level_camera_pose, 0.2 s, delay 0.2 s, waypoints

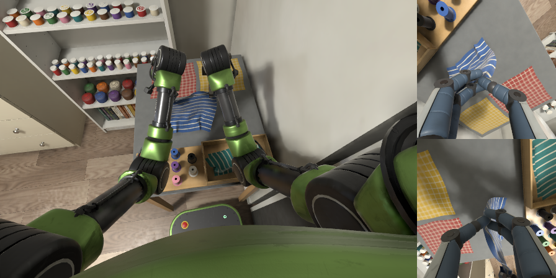R 23 613 517, 0 100 1, -2 1 -100, 0, tips 0 -3 142, 12 5 145, -12 7 143. L -167 615 491, -1 100 1, -77 -1 63, 0, tips 0 -5 139, 12 -15 145, -12 -5 143. Base. Camera 808, 0 90 44, 100 0 0
R506653379500600501498501400000t500500500i500500500m500500500 L458654373499600501423499563000t500500500i500500500m500500500 B500500500

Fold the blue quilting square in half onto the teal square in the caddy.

R506651379501600500499500400000t500522485i500479489m500484492 L458652373499600500422499563000t500482487i500521491m500515492
